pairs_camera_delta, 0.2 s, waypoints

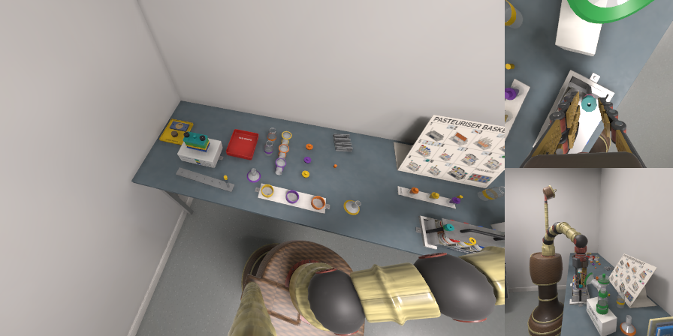R 1017 281 707, 1 47 88, 28 85 -45, 33. Base. Camera 894, -1 -47 -88

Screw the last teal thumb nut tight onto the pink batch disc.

position x=+1 y=-1 z=+0 rotation rx=-0.2 ry=-13.8 rz=-25.5 | base forward=+0 left=-1 turn_left=+0.0
